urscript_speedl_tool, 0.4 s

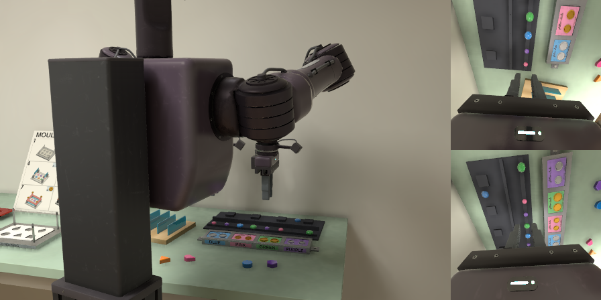R 118 377 1334, 0 100 0, -32 0 -95, 24. L -42 377 1387, 0 100 0, -32 0 -95, 23. Base. Camera 497, 0 18 98, 100 1 0

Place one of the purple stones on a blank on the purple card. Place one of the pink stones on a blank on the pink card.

speedl(in_tool([0.000, 0.001, 0.027, 0.00, 0.00, 0.00]), a=5) # right
rq_move(200) # right
speedl(in_tool([0.000, 0.000, 0.028, 0.00, 0.00, 0.00]), a=5) # left
rq_move(202) # left
set_base([0.000, 0.000, 0.000])
